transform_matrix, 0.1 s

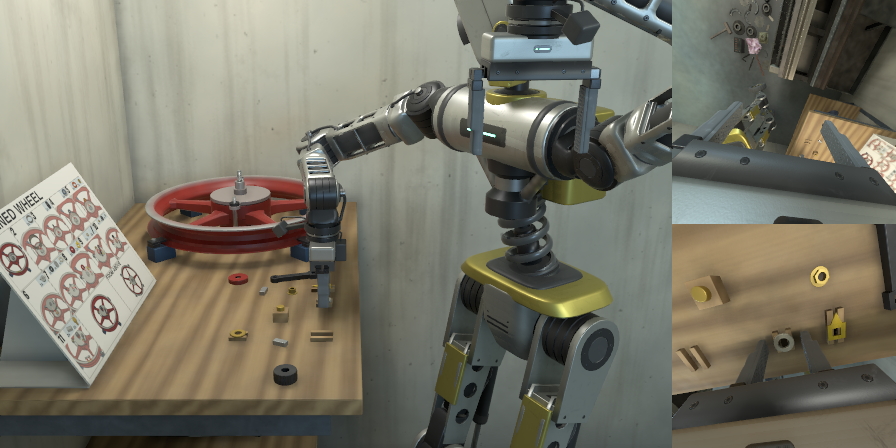R 315 -206 21, 0 0 -100, -50 -86 0, 46. L 340 350 433, 0 0 -100, 89 -46 0, 110. Base. Camera 930 961 616, -46 -83 -32, -87 49 -1
right matrix: 0.865 -0.503 -0.001 0.315 -0.503 -0.865 -0.003 -0.206 0.001 0.003 -1.000 0.021; gripper: 0.046
left matrix: 0.462 0.887 -0.002 0.340 0.887 -0.462 -0.004 0.350 -0.004 0.000 -1.000 0.433; gripper: 0.110
base: 0.000 0.000 0.000

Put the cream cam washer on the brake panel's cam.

right matrix: 0.865 -0.503 -0.003 0.315 -0.503 -0.865 0.005 -0.206 -0.005 -0.003 -1.000 0.021; gripper: 0.006
